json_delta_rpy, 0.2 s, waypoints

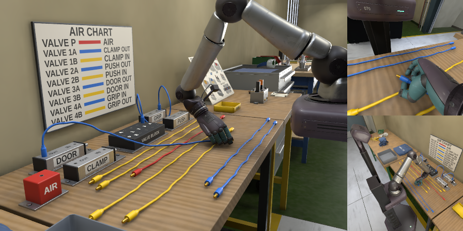R 375 24 -1, -32 -36 -88, -75 67 0, 11, tips 17 29 106, 17 65 108, 7 43 75, -10 40 66, -22 39 60. Base. Camera 47 1049 366, 46 -86 -24, -89 -47 -2

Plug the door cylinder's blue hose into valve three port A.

{"arm": {"position": {"x": -0.5, "y": -0.2, "z": -0.7}, "grip": 0.09, "thumb": {"thumb_x": 0.0, "thumb_y": 2.5, "thumb_z": 0.0}, "index": {"index_x": -0.1, "index_y": -2.4, "index_z": 0.0}, "middle": {"middle_x": 0.0, "middle_y": 0.0, "middle_z": 0.1}, "ring": {"ring_x": 0.0, "ring_y": 0.0, "ring_z": 0.3}, "little": {"little_x": 0.3, "little_y": 0.0, "little_z": -0.1}}, "base": {"forward": -0.1, "left": 0.0, "turn_left": 0.0}}
